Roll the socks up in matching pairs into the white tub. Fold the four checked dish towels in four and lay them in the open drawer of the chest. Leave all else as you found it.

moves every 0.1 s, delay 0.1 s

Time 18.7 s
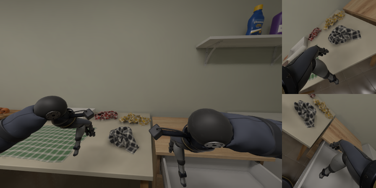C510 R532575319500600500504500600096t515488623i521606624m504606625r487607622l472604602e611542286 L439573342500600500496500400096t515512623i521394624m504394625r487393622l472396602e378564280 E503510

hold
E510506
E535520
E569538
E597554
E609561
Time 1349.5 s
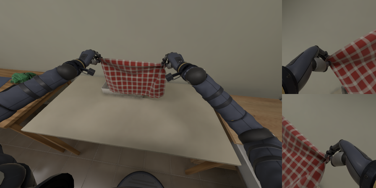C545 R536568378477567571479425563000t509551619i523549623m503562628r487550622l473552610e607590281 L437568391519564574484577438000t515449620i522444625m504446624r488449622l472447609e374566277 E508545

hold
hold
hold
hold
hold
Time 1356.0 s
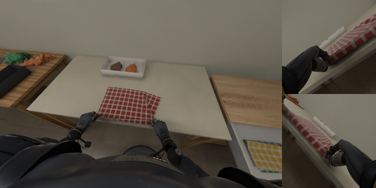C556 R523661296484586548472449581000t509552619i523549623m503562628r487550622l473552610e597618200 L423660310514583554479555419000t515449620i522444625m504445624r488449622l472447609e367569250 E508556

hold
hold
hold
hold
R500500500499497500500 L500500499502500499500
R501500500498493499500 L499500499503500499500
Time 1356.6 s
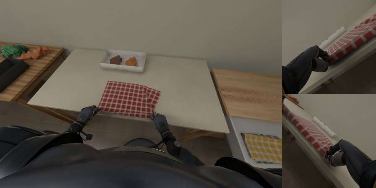C558 R523660296484586548472449581000t509552619i523548623m503562628r487550622l473552610e597617200 L423660310514583554479556420000t515449620i522444625m504445624r488449622l472447609e367569251 E508558

R502500500498491498500 L500501499503500499500
R502500500498490498500 L500501499504500499500
R501499500497490498500 L499500498504500499500
R500499500497489498500 L499500498504500499500
R500500500497488498500 L500500499505500499500
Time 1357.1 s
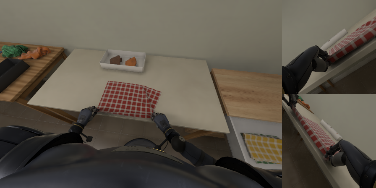C558 R523660296479589541456454577000t509552619i523548623m503562628r487550622l473552610e607614210 L423660310516579560481562424000t515449620i522444625m504445624r488449622l472447609e367571250 E508558

R501500501497487498500 L500501499505500499500
R502499501496486497500 L499501498506500499500
R502499500496485497500 L499501498506500498500e503509500
R501500500496484497500 L499501498506500498500
R501500500495483497500 L499500499507500498500
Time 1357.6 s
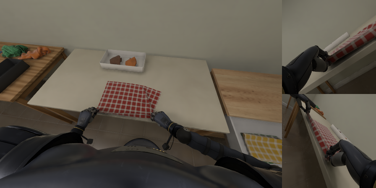C558 R523660296475592529435461566000t509552619i523548623m503562628r487550622l473552610e619606227 L422660309518572568482570431000t515449620i522444625m504446624r488449622l472447609e368575248 E508558

R501499501495483497500 L500501498507500498500
R501499500495483497500 L500501498507500498500
R501500500496482496500 L499501498507500498500
R501500500498482495500 L499501498507500498500
R500500500499483495500 L499501498507500498500
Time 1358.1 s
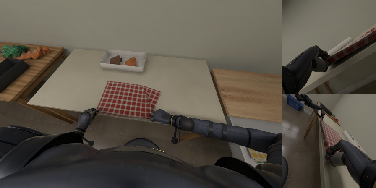C558 R524660295474596514415471544000t509552619i523548623m503562628r487550622l473552610e626591251 L422660309520561576485579440000t515449620i522444625m504446624r488449622l472447609e370581246 E508558

R499500500499483495500 L499501498506500499500
R500500500498483495500 L500501498506500499500
R501500500498484495500 L500501498506500498500
R500500500499486495500 L500501499506500498500
R500500499499487495500 L499501499505500499500
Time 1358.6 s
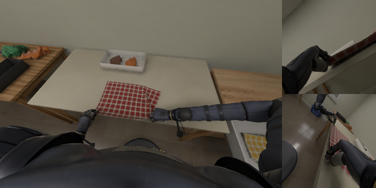C558 R524660295480598506404479516000t509552619i523548623m503562628r487550622l473552610e621572276 L422660308522552583488586450000t515449620i522444625m504446624r488449622l472447609e373586244 E508558

R500500499499487496500 L500501498505500499500
R500500500499488496500 L500501499504500499500
R500501500499490496500 L500501499504500499500
R499500499499490497500 L499500499504500499500
R499500499499491498500e480486515 L500500499504500499500
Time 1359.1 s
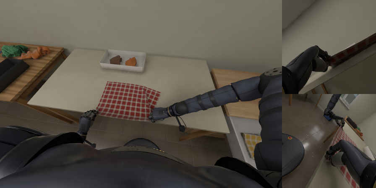C558 R525660295486599501401486495000t509552619i523548623m503562628r487550621l473552610e608557293 L422660307523544587489590457000t515449620i522444625m504446624r488449622l472447609e375591243 E508558

R500500500499492497500e489494508 L500500499503500499500e502503499
R501501499499495498500 L500500499502500499500
hold
hold
L500500500
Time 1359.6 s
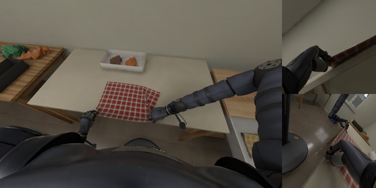C558 R525660295489599499402489486000t509553619i523548623m503562628r487550621l473552610e603553298 L422660307523540589490592461000t515449620i522444625m504446624r488449622l472447609e376593243 E508558

hold
Rt510518489i497491495m501484492r500502501l500501500 Lt504480488i498518492m501506497r500498500l500498500
Rt508500499i498502499m501493495r500509501l498508500 Lt502498498i499506497m500498499r500492501l500493501
Rt507480505i499515502m501502497r500513501l499514500 Lt500518503i498493500m500490501r500490500l500489500
Rt507474506i500519503m501505498r500517501l500512500 L500500500t498524504i497489500m500488501r500487500l500487500
Rt509470507i500522504m501505498r500511500l500508500 Lt499528505i497489500m500487502r500489500l501492499
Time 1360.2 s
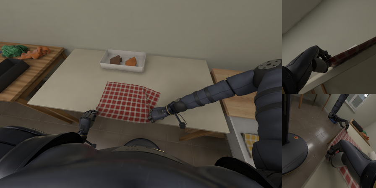C558 R525660294489599499402489486007t512540622i521559624m504564625r487562622l472564610e603553298 L422660307523540589490592461009t516461623i522439625m504438625r488439622l472437609e377593243 E508558

Ri499512502r500506499l501506499 Lt499515502i498493500m500494500r500493500l500493500
Rt501495500i500502500m500501500 Lt500507501i499498500m500499500
Rt499502500 Lt500506501
Ri500497500 Lt500506501
Lt500507501
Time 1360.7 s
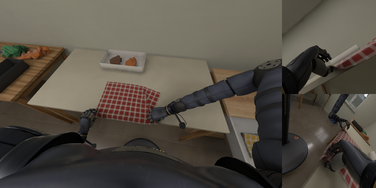C558 R525660295489599499402489486028t516525624i521568625m504568625r487568621l473570609e602553298 L422660307523540589490592461023t515470623i521432625m504433625r488432622l472430609e377593243 E508558

Ri500499500 Lt500508501
hold
Lt500509502
Lt500509502
Lt500510502
hold
Lt500511502
hold
Lt500511502
Lt500512501
hold
R501498500 L497502496t500513501
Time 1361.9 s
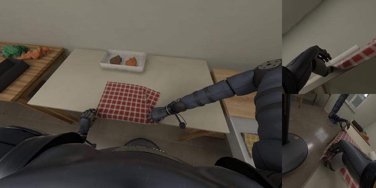C558 R525660295489599499402489486026t515526625i521567625m504568625r487568621l473570609e602553298 L422660307523540589490592461025t515473624i521433625m504433625r488432622l472430609e376593243 E508558

R503496500 L493500491t500502500
R504494499 L490499485t500493499
R504492499 L488498482t500491499
R503490499e504491498 L488496485499500500500
R501489500500501499500e505492497 L488494491498501501500t500497500
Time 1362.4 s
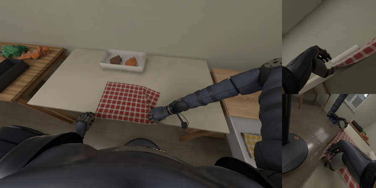C558 R527657294489599499402489486026t515526625i521567625m504568625r487568621l473570609e604551297 L417659300523540588490591461028t515476624i521433625m504433625r488432622l472430609e375591241 E508558

R499487501500502499500 L489490497496504502500
R497486500500504498500 L490485501493506502500
R495486501500505498500 L491480503492507503500
R492487501500504498500 L493478503493507503500
R491488501500503499500 L495478503494506502500
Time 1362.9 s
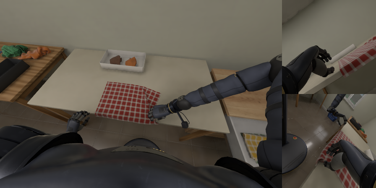C558 R525650295492600499401492492026t515526625i521567625m504568625r487568621l473570609e604544297 L412652300529551581482586453026t515474624i521433625m504433625r488432622l472430609e369577245 E508558

R492490501500503499500 L496479503494505502500
R495493501 L498485502496504501500
hold
L500499500500500500500
hold
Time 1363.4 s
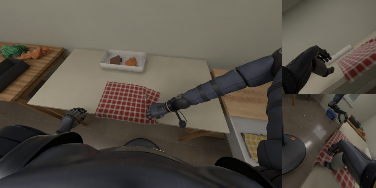C558 R522647295493600500400493495026t515526625i521567625m504568625r487568621l473570609e601540298 L411645300533557575477582448026t515474624i521433625m504433625r488432622l472430609e366563251 E508558

hold
R496499500500501499500 L502494509499500501500
R493499501 L504487519497499502500
R491499502500501499500 L505484523496498502500
R491499502 L505484523495498502500
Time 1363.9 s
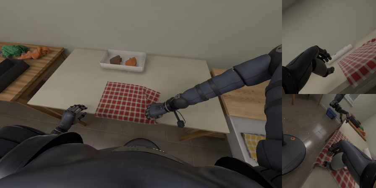C558 R520646295494600500400494496026t515526625i521567625m504568625r487568621l473570609e599540299 L412642305531560574477580445026t515474624i521433625m504433625r488432622l472430609e366560253 E508558

R490499502500501499500 L506484523495499502500
R490499502500502499500 L507484523495499502500
R490499502 L508485524495498502500
R489499502500502500500 L509486526495498502500
R489500502500502499500 L509488526494498502500
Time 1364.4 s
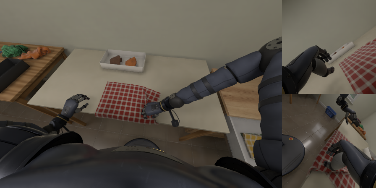C558 R515646296495600500400495499026t515526625i521567625m504568625r487568621l473570609e594539302 L415634318526568569476574437026t515474624i521433625m504433625r488432622l472430609e366549257 E508558

R489500502i500501500 L510490527494499503500m500499500r500499500
R488499503501501499500 L512493529494501503500
R487499502500502499500t500499500i500502500m500501500r500502500l500501500 L514496530493503504500t500502500i500499500r500498500l501499500
R486500503i500501500e484498506 L519498532492505504500m500499500r500499500
R486500503500501500500t500498500i500502500m500502500r500502500l500502500e485500505 L525499533492507505500t500502500i500498500m500498500r500498500l500498500
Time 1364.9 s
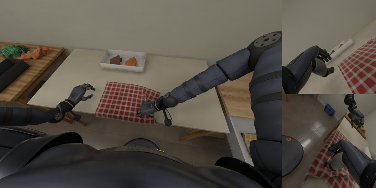C558 R508646298497600500400497502028t515526625i521568625m504568625r487569621l473571609e587539305 L422631334523577559470563429028t515475624i521432625m504432625r488431622l472430609e366545258 E508558

R487501503e488502504 L528500531492508505500r500499500
R489501502500501500500e487500504 L529500527493507504500
R490500502500502500500t500498500i500501500m500502500r500502500l500502500e490501503 L528499524494506504500t500502500i500498500m500499500r500499500l500498500
R491500501e492502502 L525500519495506503500m500499500
R493501501m500501500r500501500 L524500515495506502500
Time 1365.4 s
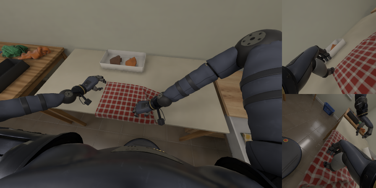C558 R502646299498600500400498504032t515524625i521570625m504571625r487571621l473573609e580538307 L436631349523586545456550426032t515476624i521430625m504430625r488429622l472427609e367560258 E508558

R493500502501501500500 L523499515495505503500
R493500502t500499500i500502500m500501500r500501500l500501500 L522499515495505503500t500501500i500499500m500499500r500498500l500499500
R492501501500501499500 L523500515495506503500
R492501501t500499500i500501500 L524500514494506504500m500499500r500499500
R491500502500501500500 L523500514494507504500
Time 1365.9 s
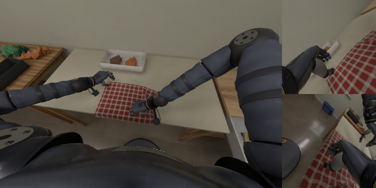C558 R497646300499600500400499506035t515522624i521572625m504572625r487573621l473574609e574538308 L450631357523592532445539426035t515478624i521428625m504428625r487427622l472426609e372565274 E508558

R490500502500501500500 L524501512495511505500e515490534
R489501502500501500500 L524502510496514506500e517485535
R491501502 L519502507497512504500
R494501501 L512501505498509503500
R496500500500501500500 L509501503499508503500e512481520
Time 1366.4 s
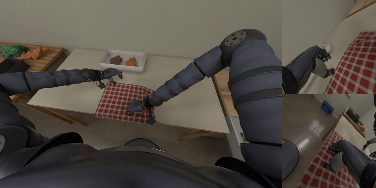C558 R492647301499600500400499507035t515522624i521572625m504572625r487573621l473575609e569539309 L461633361520596521428529437035t515478624i521428625m504428625r487427622l472426609e380557290 E508558

R496500500e498500501 L511502501499508502500e515479522
R495500501e493499501 L510503503499507503500e509487513
R494501501e492499501 L510503507499507504500e509503512
R494501501e492500501 L510506506498510504500e506518507
R493500502500501499500e493500501 L513504505499512503500e506522505
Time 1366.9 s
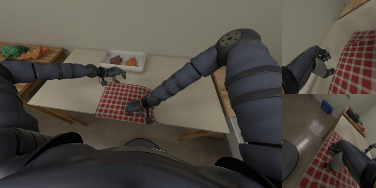C558 R490647301499600500400499508035t515522624i521572625m504572625r487573621l473575609e566539310 L465634363517597517419524447035t515478624i521428625m504428625r487427622l472426609e385553298 E508558

R492501502e493501501 L515506504499513504500e511520509
R492501501 L517508505498514505500
R492501501500501500500 L517509505498515505500
R492501502 L516509504498514505500
R493501502 L514509503498513504500
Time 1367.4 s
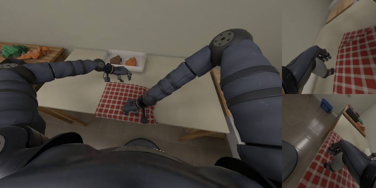C558 R485648302500600500400500509035t515522624i521572625m504572625r487573621l473575609e562540310 L473638366513599509406515469035t515478624i521428625m504428625r487427622l472426609e392563303 E508558

R493501500e498503501 L512509503498513504500
R494501500500501500500e499504501 L511510502499512504500
R495501501e496504500 L511509502499511504500
R495501501e497504500 L509509501499511504500
R495501501e497503500 L508508502499510504500
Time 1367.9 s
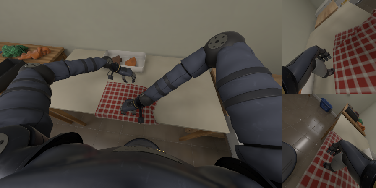C558 R482648303500600500401500510035t515522624i521572625m504572625r487573621l473575609e559541310 L479644367507600504401507491035t515478624i521428625m504428625r487427622l472426609e402568310 E508558

R495501501500501500500e497503500 L507508501499509504500
R496501500e497504500 L506509500498509503500
R497500500e500503501 L505507500498509503500
R497501501e500504501 L505507500499508503500
Re498503500 L504505500500505502500
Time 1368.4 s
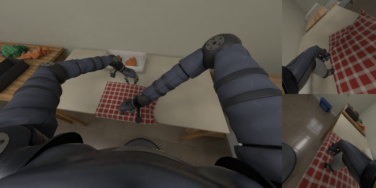C558 R480650303500600500401500511035t515522624i521572625m504572625r487573621l473575609e559544310 L483649367501600500400501508035t515478624i521428625m504428625r487427622l472426609e412572315 E508558

L501503499
hold
R499499499
hold
hold
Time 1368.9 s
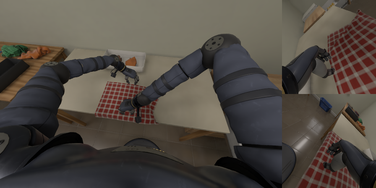C558 R480649303500600500401500511035t515522624i521572625m504572625r487573621l473575609e558543310 L483649367500600500401500511035t515478624i521428625m504428625r487427622l472426609e414571316 E508558

R500504500e501506500 L503504500
R500509501500501499500e503512501 L505509500e507504502
R500513501e503517501 L506513500
R500515502 L506515501
R500518501e507522500 L505518500
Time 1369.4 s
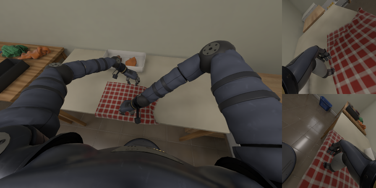C558 R479653304501600500401501512035t515522624i521572625m504572625r487573621l473575609e559547310 L485653367500600500401500511035t515478624i521428625m504428625r487427622l472426609e417573316 E508558

R499516500e508524499 L503517501500500500500
R500514500 L502515500
R500512500 L501511501
R501508499 L500507499
L500502500
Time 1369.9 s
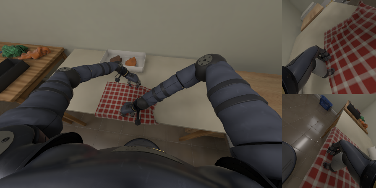C558 R479661304501600500401501512035t515522624i521572625m504572625r487573621l473575609e561558310 L486661367500600500401500511035t515478624i521428625m504428625r487427622l472426609e421578316 E508558

hold
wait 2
R500501500
R500502500 L500501500
R500503500 L500502500
R500503500
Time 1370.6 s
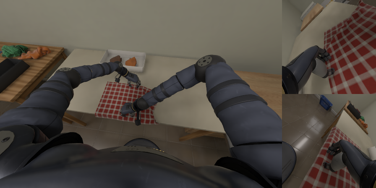C558 R479662304501600500401501512035t515522624i521572625m504572625r487573621l473575609e561559310 L486662368500600500401500511035t515478624i521428625m504428625r487427622l472426609e422579316 E508558

R500503500 L500501500
R500504500 L500502500
hold
R501503500t500501500r500497500l500498500 L499502500t500499500r500503500l500502500
Rt501507499i500497500m500499500r500494500l500494500 L499503500t501493499i500503500m500501500r500506500l500505500
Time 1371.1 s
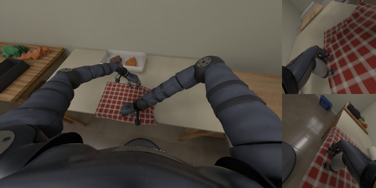C558 R479662304501600500401501512036t515521624i521571625m504572625r487573621l473575609e560560310 L486662368500600500401500511035t515478624i521428625m504428625r487427622l472426609e422580316 E508558

Rt501514497i500494499m500497499 Lt501486497i500506499m500503499
Rt501518496i500491498m500496499 Lt502481495i500509498m500505499
R501502500t501517496i500491498m500495499r500498500l500498500 Lt501482495i499509498m500506499r500502500l500503500
Rt501514496i500491498m500495499r500497500l500497500 Lt501486496i499508498m500506499r500502500l500503500
R500502500t501506499i500495500m500496500r500496500l500496500 L500502500t500495499i500505499r500503500l500503500
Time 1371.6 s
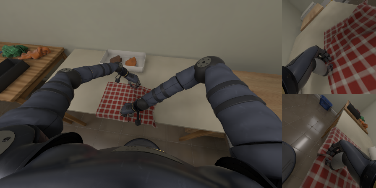C558 R479663304500600500401500512013t516538621i521564624m504568624r487567621l473569609e561560310 L486663368500600500401500511011t516460620i521436624m504433624r487433622l472431609e422580316 E508558

R500502500t500498501i500499500r500496500l500496500 L500502500t500503502i500501501m500502501r500504500l500504500
Rt499493503i500501501m500499501r500496500l500496500 Lt499507503i500499501r500504500l500504500
Rt499493503i500502501m500500501r500497500l500497500 Lt499508503i500497501r500503500
R501503500t499484503i500510502m500505502r500507500l500507500 L499503500t499506502i500497501r500503500l500503500
Ri500511502m500507502 Lt499514503i501490502m500493502r500493500l500492500
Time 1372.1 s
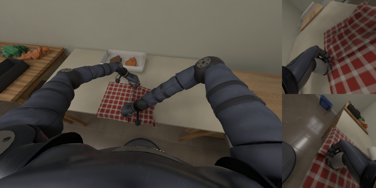C558 R479663304500600500401500512008t516539622i521559623m504563624r487561621l473563609e561560310 L487663368500600500401500511007t516461622i520440623m504437624r488438622l472437609e422580316 E508558

R500500501t499485502i500512502m500507502 L500500500i501489502m500492502
R500501501t499489502i500510502m500506502 Lt500512502i501489502m500491502
Rt500494501 L500502501t500508501i500493501
Rt500498500 Lt500506500i500496501
Rt500499500 Lt500504500
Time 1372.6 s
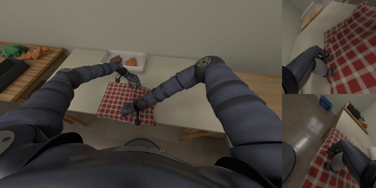C558 R479662304500600500401500512031t515523624i521570625m504569625r487569621l473571609e561559310 L487662368500600500401500511031t515475624i521430625m504430625r487432622l472429609e422580316 E508558

Rm500503501r500501500l500501500 Lt500504500r500499500
Rt500501500 Lt500499500i500499500r500501500l500501500
Rt500502500i501503501 Lt501491499i500504499m500501500r500504500l500504500
Lt501483497i500508498m500504499
Ri501502501 Lt502478494i500512497m500506498
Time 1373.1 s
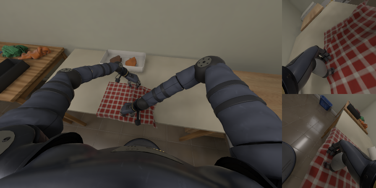C558 R479662304500600500401500512032t515524624i521571626m504570626r487570622l473572609e561560310 L487662368500600500401500511029t515474624i521431625m504430625r487434622l472431609e422580316 E508558

Rm500501500 Lt501486496i500508498m500505499r500502500l501502500
R500502500t500502500i500498500m500498500r500498500l500498500 L499502500t499510502i500496501m500500501r500497500l501498500
Rt500507499i500494499m500497499r500494500l500494500 L500502500m500498502
Rt501514497i499490498m500495499r500494500 L500503500t499514504i500494502m500497502
Rt501517495i499488497m500494498r500495500l500495500 Li500495502m500497502
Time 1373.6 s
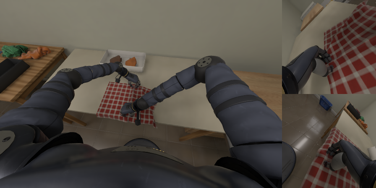C558 R479662304500600500401500512025t515528624i521568626m504569625r487566622l473568609e561560310 L487663368500600500401500511020t515470623i521435624m504435624r487433622l473431609e423580316 E508558

Rt501509497i500493498m500496499r500496500l500497500 Lt500505502m499497502
R500502501t500500501i500498500m500498500r500497500l500497500 Lm499497502
Rt499494503i500502501m500500501 L499504500t499504501i500496501
R500502500t499494502r500498500l499498500 L499503500t499504501
Rt500496501r500498500l499498500 Lt499501500i500499500m500499500r500502500l500502500
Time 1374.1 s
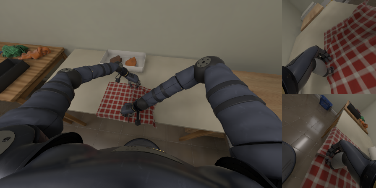C558 R479663304501600500401501512010t515536623i520559624m504564624r487561622l473563609e561560310 L487662368500600500401500511026t515473625i521433626m504433626r487432622l473431609e423580317 E508558

Rt500496501i500503501r500499500l500500501 Li500501500m500501500l500501500
Rt500496501i501504501r500503500l500502500 Lt500497500i500504500m500502500r500503500l500502500
Rt500495501i501505501m500501501r500505500l500504500 L499503500t501490498i500505499m500502499r500505500l500505500
Rt500495501l500504500 Lt502480494i500509497m500505498
Rt500495501i500505501m500501501 L499502500t502476492i500512497m501507498r500504500l500505500
Rt500498501i500502501m500499501r500499500l500499500 Li500509497
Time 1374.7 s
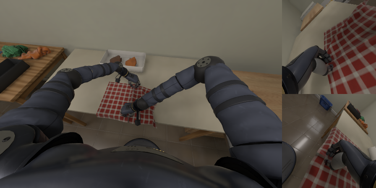C558 R479663304500600500401500512016t515532623i521562624m504563624r487564622l472566609e561560310 L487663368500600500401500511007t516460621i521439624m504437624r487438622l473436610e422580316 E508558

R500502500t500505499i500499500r500495500l500495500 L500501500t501488495i500507498m500505499r500502500
Rt501515496i500494499m500498499 L500502500t501491497r500503500l500502500
R501502500t502521493i499491497m500496498 Lt500496499i500504499m500502500
Rt501514495r500498500l500498500 L500503500t500500501i500503500m500501501r500503500l500502500
Rt500504499i500497499m500498500r500498500l500498500 Lt499502501i500502500m500500501l500502500
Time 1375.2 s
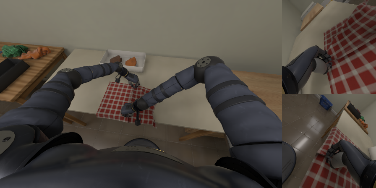C558 R479663304501600500401501512000t516544620i520558623m504560623r487559622l473561609e561560310 L487663368500600500401500511000t517456621i521441624m504441624r487442622l473440610e423580316 E508558

R500502501t500499501i500499500m500500501 L500503500t499504502i500500501
Rt500497502i500500501 Lt499504502r500502499l500502500
Rt500495502m500501501r500499500l500499500 Lt499504502
Ri500501501r500498500l500498500 Lr500502500l500502500
Rt500497501
Rt500497501r500499500l500499500 Lt500502501i500498501r500499500l500499500
R501503501t499495501i501502501m500500501r500504500l500504500 Lt500503501r500497500l500497500
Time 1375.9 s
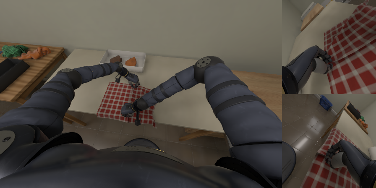C558 R479663304500600500401500512004t516539623i521557624m504559624r487556622l473558609e560560310 L487662368500600500401500511004t515461624i521442624m504441624r487445622l472443610e423580316 E508558

Rt500500501i500502501m500501501r501500500l499500500 L499503500t500504501m500499501r500496500l500496500
Rt500506498i500499500m500499500r500499500l500499500 Lt500505501r500496500l500496500
Rt501510497i500497499 Lr500498500
R501502501t501511496i500496498m500498499r500498500l500498500 Lt500502501i500500501m500501501r500501500l500501500
Rt501513495i500493498m500497499l500499500 Lt500496499i500501500m500500501r500505500l500505500
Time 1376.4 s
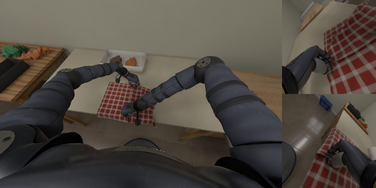C558 R479663304500600500401500512000t516542622i521557624m504558624r487556622l473558609e561560310 L487662368500600500401500511007t515463624i521442625m504441625r487440622l472438610e423580316 E508558

Rt501514494m500496499 Lt501489497i500503499m500501500
R500503500t501514494i499492498 Lt501487496i500505498m500502499r500504500l500504500
R500503500t502517492i499490496m500496498r500499500l500499500 Lm500502499
Rt503520490i499488495m500495498 Lt502484493i499508497m500504498
Rt503523489i500486495m500494498 Lt502480491i499510496m500505498r500501500
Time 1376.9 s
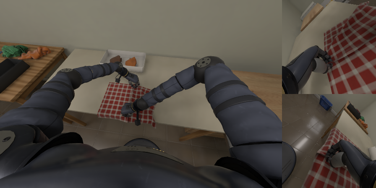C558 R479663304500600500401500512000t516544622i521556624m504556624r488555622l472557609e561560310 L487662368500600500401500511000t516458623i521444624m504443624r487446622l472444610e422580316 E508558

Rt504529484i499483493m501493497 Lt504470483i499517492m501508496
Rt505530483i499482493m501493497r500499500l500499500 L500504500t505467481i499518492m501509496
R501502500i499481492m501492497l500498500 Ll500501500
Rr500498500
R500503500t505530482m500491496 Li498519491m500509496r500501500
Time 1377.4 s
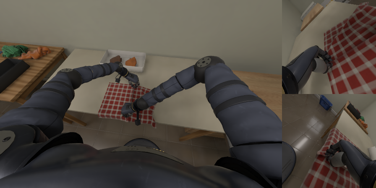C558 R479663304501600500401501512000t516547621i527553624m504556624r488553622l472555609e561560310 L487662368500600500401500511000t516457623i522443625m505444624r487446622l472445610e423580316 E508558

Ri491486494m500490496r500498500l500499500
Rl500499500 Lt504467480r500502499
Ri492485493
Rt506528483i495483492l500499500 Lt504467481
Ri497482491
